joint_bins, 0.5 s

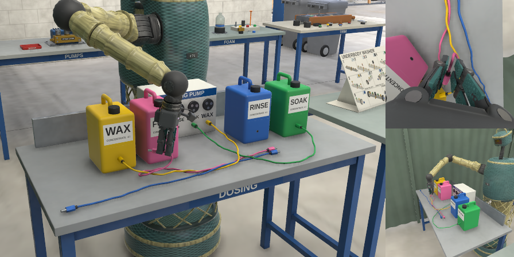R joints 116 53 45 94 103 74 -16, 754 -441 101, -10 -11 -99, 75 -66 0, 16. Torso joints 693. Base. Camera 2029 -1114 719, -80 49 -35, 52 85 1

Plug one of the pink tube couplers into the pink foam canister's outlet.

120 115 131 118 144 124 201 0 128 128 128 128
